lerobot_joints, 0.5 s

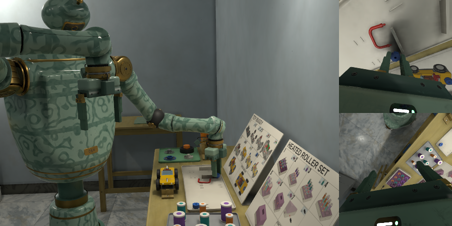R joints 117 38 -101 116 -104 103 -137, 388 -138 386, 0 0 -100, 0 100 0, 110. L joints 3 38 8 85 73 -109 26, 357 505 36, 2 1 -100, -1 100 1, 25. Torso joints 408. Base. Camera 1130 -748 569, -62 76 -17, 78 63 -4
{"right_j1.pos": 117.5, "right_j2.pos": 37.9, "right_j3.pos": -100.8, "right_j4.pos": 116.1, "right_j5.pos": -104.0, "right_j6.pos": 103.5, "right_j7.pos": -136.6, "right_grip.pos": 100, "left_j1.pos": 3.2, "left_j2.pos": 38.4, "left_j3.pos": 8.0, "left_j4.pos": 85.4, "left_j5.pos": 72.6, "left_j6.pos": -108.5, "left_j7.pos": 26.0, "left_grip.pos": 23, "t1.pos": 407.6, "forward.pos": 0.0, "left.pos": 0.0, "turn_left.pos": 0.0}

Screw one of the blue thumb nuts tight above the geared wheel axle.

{"right_j1.pos": 117.5, "right_j2.pos": 37.9, "right_j3.pos": -100.8, "right_j4.pos": 116.1, "right_j5.pos": -104.0, "right_j6.pos": 103.5, "right_j7.pos": -136.6, "right_grip.pos": 100, "left_j1.pos": -10.7, "left_j2.pos": 42.5, "left_j3.pos": 16.7, "left_j4.pos": 109.8, "left_j5.pos": 88.3, "left_j6.pos": -124.3, "left_j7.pos": 65.8, "left_grip.pos": 15, "t1.pos": 407.3, "forward.pos": 0.1, "left.pos": -0.2, "turn_left.pos": 0.0}
